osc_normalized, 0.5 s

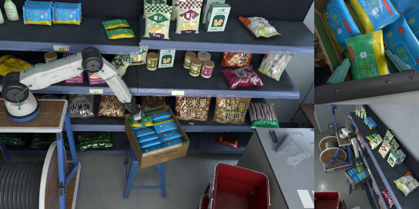R 395 -752 173, 8 -48 -87, -100 -4 -7, 90. Camera -932 -616 1656, 70 -12 -70, -7 -99 9

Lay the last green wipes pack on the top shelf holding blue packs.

[0.007, -0.020, -0.021, 0.020, -0.007, 0.001, -0.95]
